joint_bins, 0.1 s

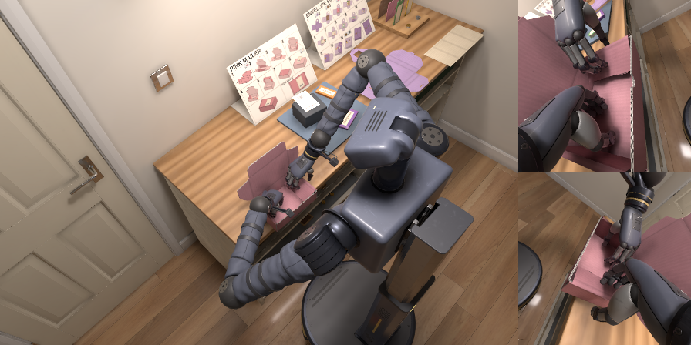R joints 103 25 -147 111 52 -4 32, 414 -73 876, 1 -4 -100, 17 99 -4, 48, tips 15 12 124, 21 71 125, 4 80 125, -13 79 122, -28 90 109. L joints 32 41 -64 111 48 -51 -4, 419 69 837, 1 -1 -100, -46 89 -1, 42, tips 13 -20 124, 20 -78 125, 4 -76 125, -13 -77 121, -27 -79 109. Torso joints 767. Base. Camera -182 535 2184, 48 -33 -82, -68 -73 -11

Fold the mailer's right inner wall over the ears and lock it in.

126 132 134 129 161 121 90 102 128 128 128 128 128 128 128 128 128 128 128 128 128 128 128 128 128 128 128 128 128 128 109 128 128 128 128 128 128 128 128 128 128 128 128 128 128 128 127 128 128 128
